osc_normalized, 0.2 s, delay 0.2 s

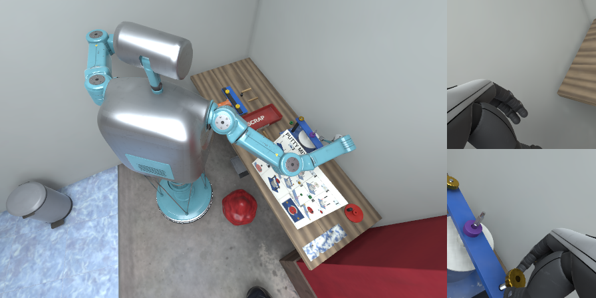R 224 -789 186, 0 0 -100, 88 -48 0, 13, tips 15 27 124, 15 65 125, 7 45 63. L 423 132 277, 3 1 -100, -96 -29 -3, 46, tips 16 -16 125, 22 -77 125, 4 -77 125. Base. Camera -416 -295 1107, 46 4 -88, 23 -97 8

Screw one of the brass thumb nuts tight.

[0.000, 0.001, -0.031, 0.000, 0.000, 0.000, 1.00, 0.000, 0.000, 0.000, 0.000, 0.000, 0.000, 0.000, 0.000, 0.000, 0.000, 0.000, 0.000, 0.000, 0.000, 0.000, 0.04, 0.000, 0.000, 0.000, 0.000, 0.000, 0.000, 0.000, 0.000, 0.000, 0.000, 0.000, 0.000]
